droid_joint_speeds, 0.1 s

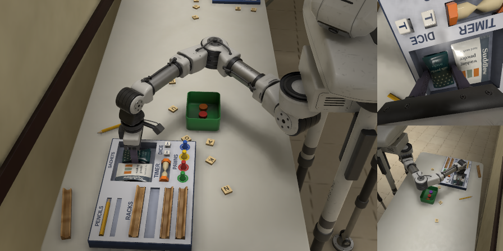R joints 53 95 -88 106 95 -91 -126, 727 3 25, 0 0 -100, 2 100 0, 54. Torso joints 472. Base. Camera 532 954 1056, 2 -73 -69, -100 -3 1

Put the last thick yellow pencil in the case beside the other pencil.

[0.02, 0.16, 0.26, -0.04, 0.22, -0.21, -0.03, 0.51, 0.001, 0.000, 0.000, 0.00]
